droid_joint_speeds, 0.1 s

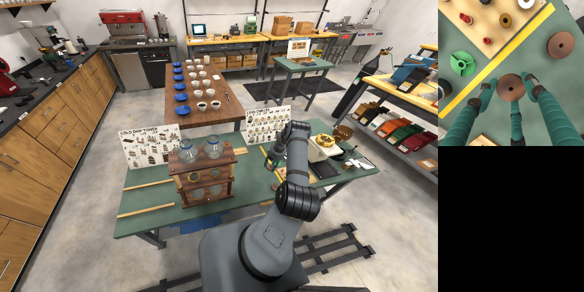R joints 57 -26 74 73 -10 37 -129, 531 -357 69, 1 -1 -100, -100 1 -1, 56. Torso joints 878. Base. Camera 18 150 952, 66 -16 -73, -23 -97 0

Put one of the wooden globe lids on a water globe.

[0.05, -0.08, -0.70, 0.42, -0.09, 0.33, -0.06, 0.63, 0.000, 0.000, 0.000, 0.00]
